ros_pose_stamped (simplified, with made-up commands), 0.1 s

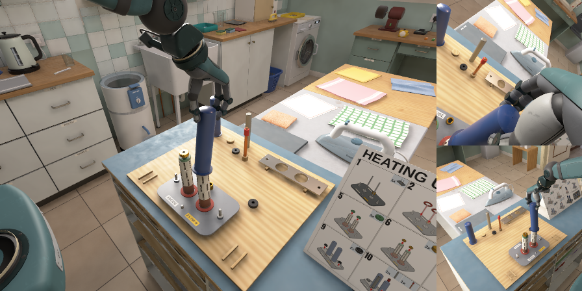R 514 -28 323, -14 4 -99, 98 -13 -14, 34, tips 16 22 124, 24 71 125, 6 71 126. Base. Camera 204 -392 592, 55 58 -60, 72 -69 -2
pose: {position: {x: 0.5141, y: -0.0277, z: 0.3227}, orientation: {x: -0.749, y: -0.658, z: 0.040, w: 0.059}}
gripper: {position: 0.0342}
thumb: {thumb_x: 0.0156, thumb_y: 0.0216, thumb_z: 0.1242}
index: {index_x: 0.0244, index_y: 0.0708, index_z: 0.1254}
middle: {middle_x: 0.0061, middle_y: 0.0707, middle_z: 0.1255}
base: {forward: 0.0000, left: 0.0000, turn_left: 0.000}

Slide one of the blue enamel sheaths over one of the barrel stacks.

pose: {position: {x: 0.5121, y: -0.0275, z: 0.3236}, orientation: {x: -0.750, y: -0.658, z: 0.034, w: 0.054}}
gripper: {position: 0.0197}
thumb: {thumb_x: 0.0173, thumb_y: 0.0412, thumb_z: 0.1192}
index: {index_x: 0.0230, index_y: 0.0609, index_z: 0.1231}
middle: {middle_x: 0.0059, middle_y: 0.0608, middle_z: 0.1224}
